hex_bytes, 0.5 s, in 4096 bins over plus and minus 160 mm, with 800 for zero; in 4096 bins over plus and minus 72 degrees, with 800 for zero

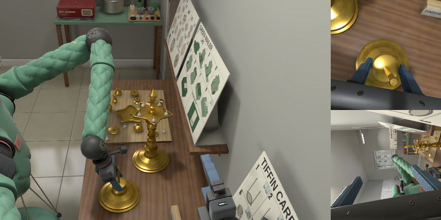R 123 553 499, -20 -7 98, 14 99 10, 110. L -129 998 860, 41 91 4, 10 0 -99, 59. Camera 1087, 3 59 80, 100 -5 0

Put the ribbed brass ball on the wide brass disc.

8018008018008008000007FD7FC80680080080055D
